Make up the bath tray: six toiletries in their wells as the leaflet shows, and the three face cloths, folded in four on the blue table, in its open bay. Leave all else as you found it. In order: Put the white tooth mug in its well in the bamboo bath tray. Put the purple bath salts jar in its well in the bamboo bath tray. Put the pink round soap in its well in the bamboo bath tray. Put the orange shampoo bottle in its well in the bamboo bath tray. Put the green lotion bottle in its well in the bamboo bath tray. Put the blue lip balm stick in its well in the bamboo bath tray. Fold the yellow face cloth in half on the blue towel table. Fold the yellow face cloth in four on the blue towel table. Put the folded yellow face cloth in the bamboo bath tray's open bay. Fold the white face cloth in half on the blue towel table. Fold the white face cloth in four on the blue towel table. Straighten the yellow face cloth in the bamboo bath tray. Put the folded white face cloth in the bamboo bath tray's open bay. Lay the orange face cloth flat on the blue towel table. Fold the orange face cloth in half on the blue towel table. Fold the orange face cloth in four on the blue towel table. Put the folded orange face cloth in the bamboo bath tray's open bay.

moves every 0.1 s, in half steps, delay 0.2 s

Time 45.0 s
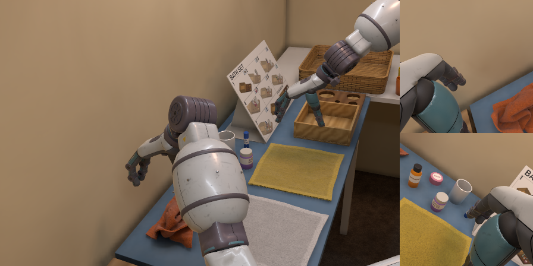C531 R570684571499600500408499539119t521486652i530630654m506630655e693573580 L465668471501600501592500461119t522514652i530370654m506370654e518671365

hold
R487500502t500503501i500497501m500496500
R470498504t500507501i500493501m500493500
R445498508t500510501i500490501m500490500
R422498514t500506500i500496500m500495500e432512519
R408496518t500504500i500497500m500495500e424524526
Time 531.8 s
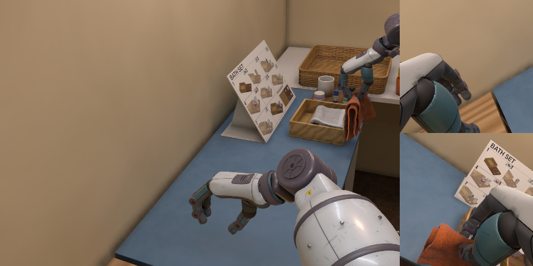C531 R619670580504600498410505544004t522547651i530572654m506571654e730683558 L500663427469594513587534464046t521475653i530409655m506409654e571631298

R553512552498500495500
R549516557
R543520558498500495500
R539526558498500495500
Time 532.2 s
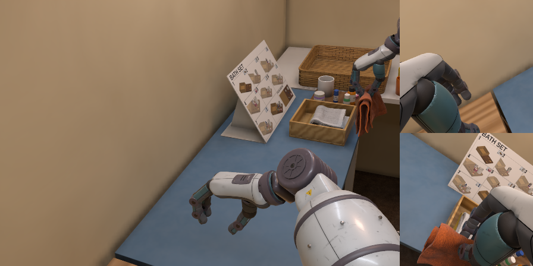C531 R632672590506600497411507545004t522547651i530572654m506571654e739684551 L500663427469594513587534464046t521475653i530409655m506409654e571631298

R528536557498500492500
R518546549497500489500
R507546533495502488500
R498538520496502491500
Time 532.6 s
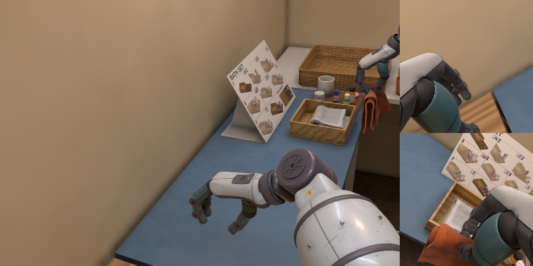C531 R640679602510599495411512544004t522547651i530571654m506571654e742682551 L500663427469594513587534464046t521475653i530409655m506409654e571631298

R496520507498500495500
R497506501
hold
R500500500
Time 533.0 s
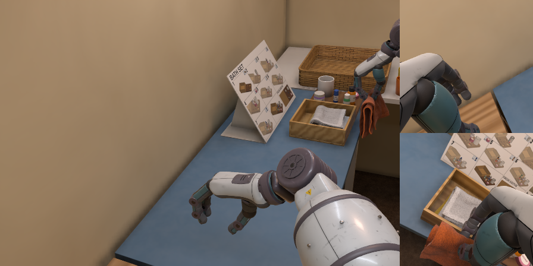C531 R640685605516598492412518545004t522547651i530571654m506570653e742681552 L500663427469594513587534464046t521475653i530409655m506409654e571631298

hold
hold
hold
hold
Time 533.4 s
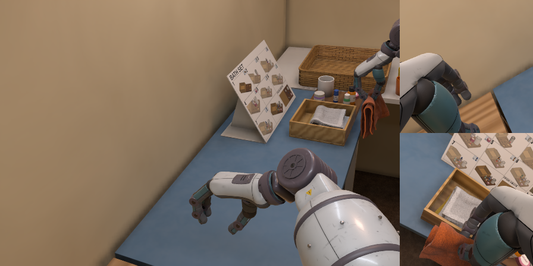C531 R640685605516598492412517545004t522547651i530571654m506570653e742681552 L500663427469594513587534464046t521475653i530409655m506409654e571631298

hold
hold
hold
hold
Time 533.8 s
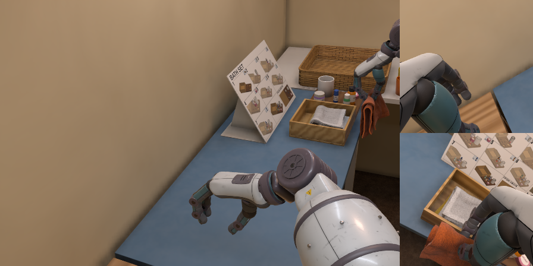C531 R640685605516598492412517545004t522547651i530571654m506570653e742681552 L500663427469594513587534464046t521475653i530409655m506409654e571631298

hold
hold
hold
hold
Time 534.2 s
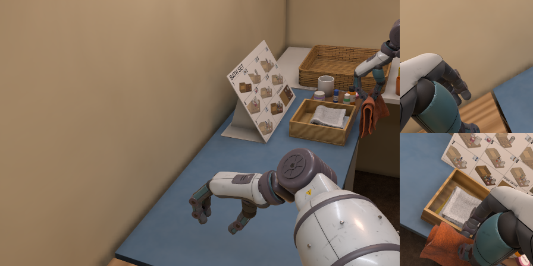C531 R640685605516598492412517545004t522547651i530571654m506570653e742681552 L500663427469594513587534464046t521475653i530409655m506409654e571631298

hold
hold
hold
R492502502
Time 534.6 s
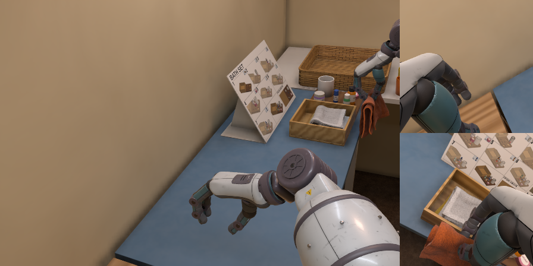C531 R640685605516598492412517545004t522547651i530571654m506570653e742681552 L500663427469594513587534464046t521475653i530409655m506409654e571631298

R484506507499500497500e485498515
R472510514497500494500e478494527
R465514517497500494500
R462514520497500494500
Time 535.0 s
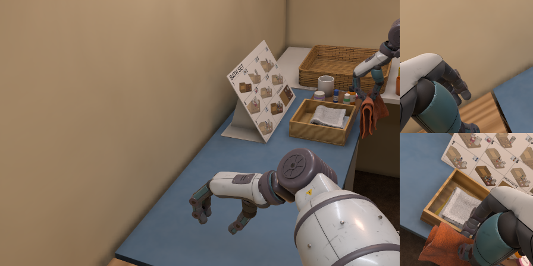C531 R638686606517598492412519544004t522547651i530571654m506570653e739680555 L500663427469594513587534464046t521475653i530409655m506409654e571631298

R463518518497500494500
R463514518497500494500
R461514517497500494500
R462514520498500495500
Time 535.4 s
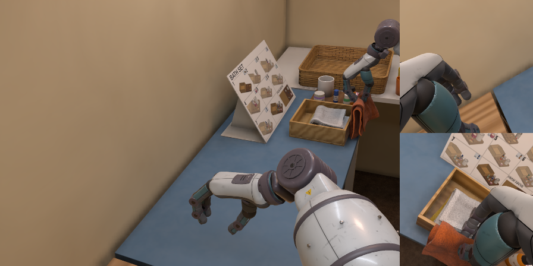C531 R631689610522597489413524544004t522546652i530571654m506570653e734677562 L500663427469594513587534464046t521475653i530409655m506409654e571631298

R462516520497500496500
R463514518497500496500
R461514517497500496500
R461514517497500496500
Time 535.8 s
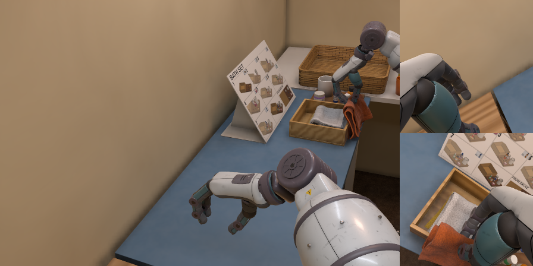C531 R624691613526596487414528543004t522546652i530571654m506570653e729675568 L500663427469594513587534464046t521475653i530409655m506409654e571631298

R463516518499500497500
R463516518500500500500
R464516519503500504500
R465514517503500506500
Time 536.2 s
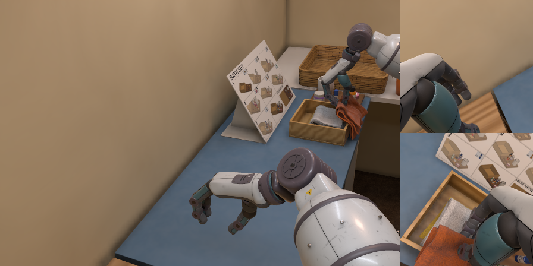C531 R616695617529595486416532543004t522546652i530571654m506570653e720672574 L500663427469594513587534464046t521475653i530409655m506409654e571631298

R465514517505500507500
R465514517504500509500
R463516516504500509500e475516495
R463516516504500509500e477518492
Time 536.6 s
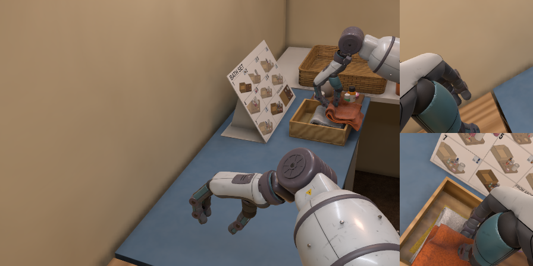C531 R608698621525596488414528544004t522546652i530571654m506570653e716673575 L500663427469594513587534464046t521475653i530409655m506409654e571631298

R465514517506500510500e480518491
R466512516507500513500
R468514517507500513500
R473512512506500510500
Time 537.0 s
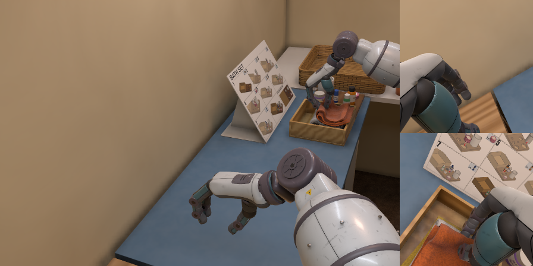C531 R601701624519598490413521544004t522546652i530571654m506570653e711676573 L500663427469594513587534464046t521475653i530409655m506409654e571631298

R478508511505500507500
hold
hold
hold
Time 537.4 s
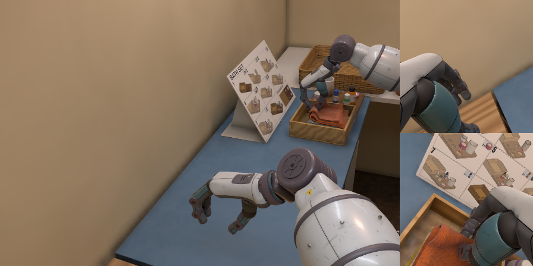C531 R595703627513599494412514545004t522547651i530571654m506570653e709678572 L500663427469594513587534464046t521475653i530409655m506409654e571631298

R500500500
hold
Rt502518494
Rt501509497i500494498m500500499
Rt500492501i500508500m500511501
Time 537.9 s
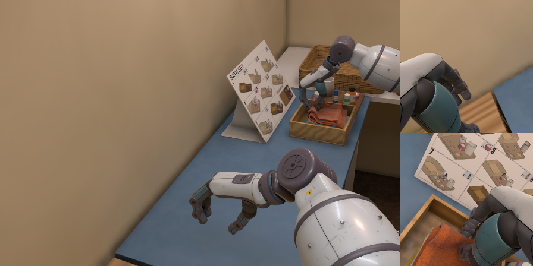C531 R595703627513599494412514545004t522547651i530571654m506571654e709678572 L500663427469594513587534464046t521475653i530409655m506409654e571631298

Rt499481502i500517501m500518501
Rt499479502i500518501m500516501
Rt499484501m500510500
Rt500494500i500504500
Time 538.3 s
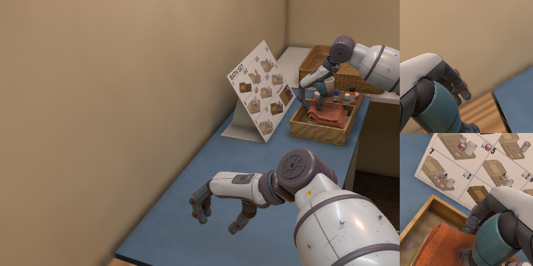C531 R595703627513599494412514545029t522535653i530583655m506584655e709678572 L500663427469594513587534464046t521475653i530409655m506409654e571631298

Rm500501500
Ri500499500
Rt500501500
hold
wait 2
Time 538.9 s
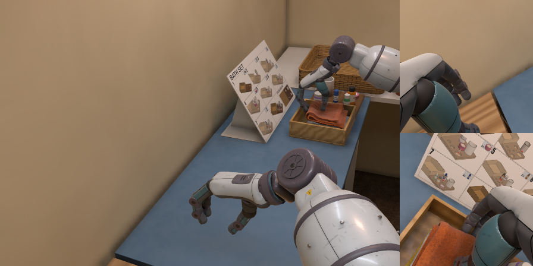C531 R595703627513599494412514545044t521526653i530590655m506590655e709678572 L500663427469594513587534464046t521475653i530409655m506409654e571631298

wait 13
R500484500501500503500t500497500i500503500m500503500 Lt500502500i500497500m500497500
R501466498t500493500i500507500m500506500 Lt500506500i500494500m500493500
R501442498501500503500t500490500i500509500m500509500 Lt500509500i500491500m500491500
R500428496501500503500t500489500i500510500m500510500 Lt500511500i500490500m500490500
R499422486503500504500t500489500i500511500m500511500 Lt500511500i500489500m500489500
R497426473503500506500t500489500i500511500m500511500 Lt500511500i500489500m500489500
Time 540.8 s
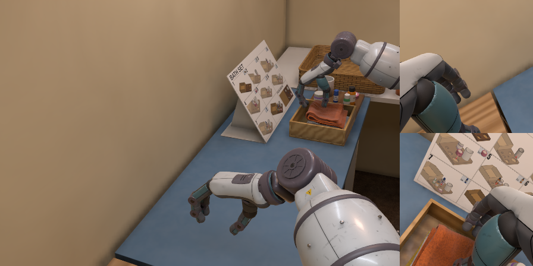C531 R595695627511599495411512545059t521518653i530598655m505598655e709676575 L500663427469594513587534464060t521482653i530402655m506401654e571631298

R497430460505498512500t500489500i500511500m500511500 Lt500511500i500489500m500489500
R497436452507498516500t500489500i500511500m500511500 Lt500511500i500489500m500489500
R497442443507496516500t500489500i500511500m500511500 Lt500512500i500489500m500489500
R494444442507496516500t500489500i500509500m500511500 Lt500511500i500490500m500489500
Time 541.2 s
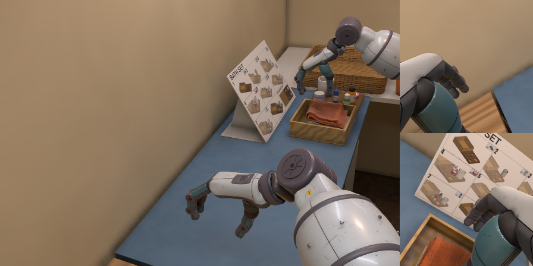C531 R594682622506600497411507545084t521506653i530610655m505610655e710674575 L500663427469594513587534464085t521494653i530389655m506389655e571631298

R493448439507498516500t501489499i500510499m500511500 Lt500511499i500490499m500489500
R489454437506498515500t501491498i500508498m500509499e497524480 Lt500508499i500492499m500491500
R489456434506498515500
R483462431506498515500
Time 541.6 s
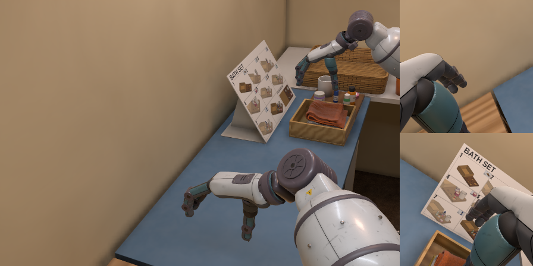C531 R593669609493600504410492543116t521490653i530627654m505626655e712679571 L500663427469594513587534464117t521510653i530373654m506373655e571631298

R480470429505498512500
R477476426505496512500
R476480427505496512500
R475486425503496511500
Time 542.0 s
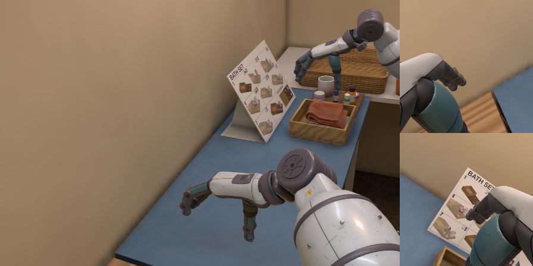C531 R589662595484598508411482541119t522486652i530624655m505630654e711683568 L500663427469594513587534464119t521514652i530372654m505370655e571631298

R473486425503498511500
R473486425503498511500e473526478
R473486425505498512500e471526477
R474488428503498511500e472524480
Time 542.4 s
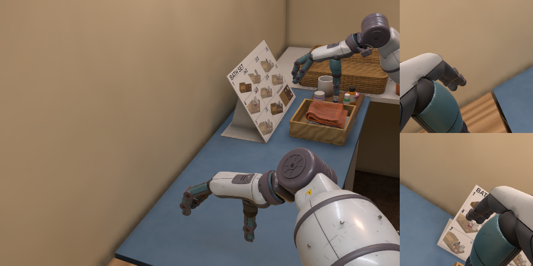C531 R583658580476596511412474539119t522486652i530624655m505630654e707687564 L500663427469594513587534464119t521514652i530372654m505370655e571631298

R478492440504498509500e477518487
R485492457e483514490
R492496477501498503500e490508494
R498496492e497502498
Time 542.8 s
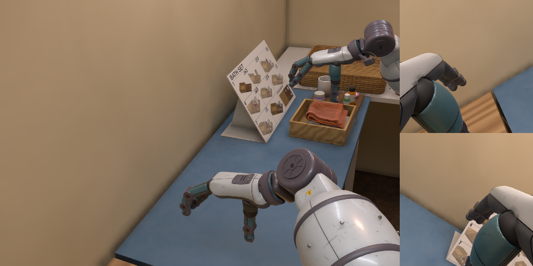C531 R578656567469594514413466537119t522486652i530624655m505630654e702691561 L500663427469594513587534464119t521514652i530372654m505370655e571632298

Re503502499
hold
hold
hold
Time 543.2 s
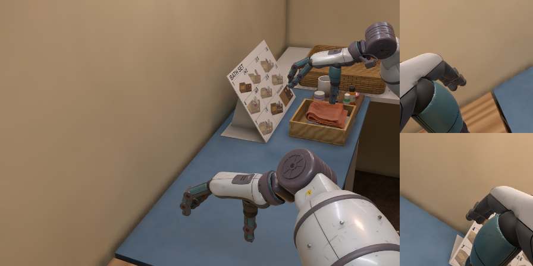C531 R578655565469594513413466536119t522486652i530624655m505630654e701691561 L500663427469594513587534464119t521514652i530372654m505370655e571631298

hold
hold
hold
hold
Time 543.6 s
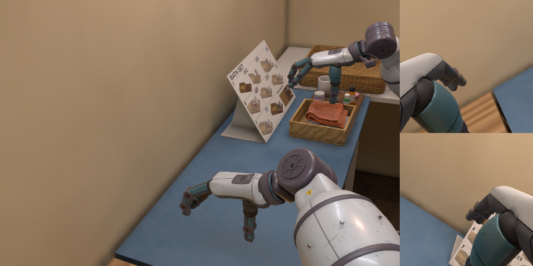C531 R578655565469594513413466536119t522486652i530624655m505630654e701691561 L500663427469594513587534464119t521514652i530372654m505370655e571631298

hold
hold
hold
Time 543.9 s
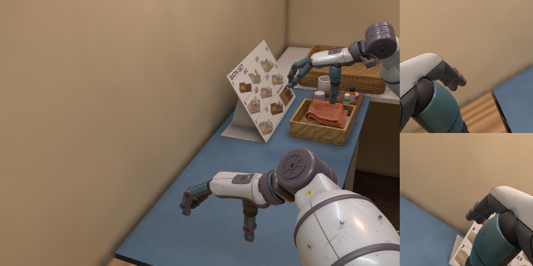C531 R578655565469594513413466536119t522486652i530624655m505630654e701691561 L500663427469594513587534464119t521514652i530372654m505370655e571631298

hold
hold
hold
hold
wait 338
done
